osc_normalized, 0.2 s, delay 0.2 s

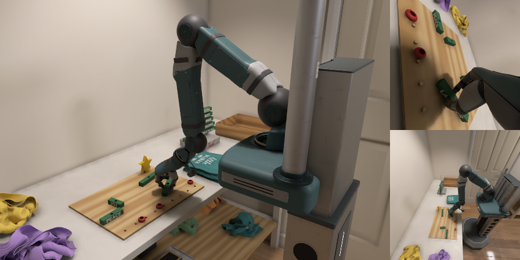R 448 51 775, 17 -28 -95, 85 52 0, 6, tips 15 32 124, 16 62 125, 6 45 63. Base. Camera -283 837 1371, 57 -75 -33, -80 -61 0

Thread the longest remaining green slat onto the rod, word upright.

[0.000, -0.001, 0.002, -0.120, -0.107, 0.151, 1.00, 0.000, 0.000, 0.000, 0.000, 0.000, 0.000, 0.000, 0.000, 0.000, 0.000, 0.000, 0.000]
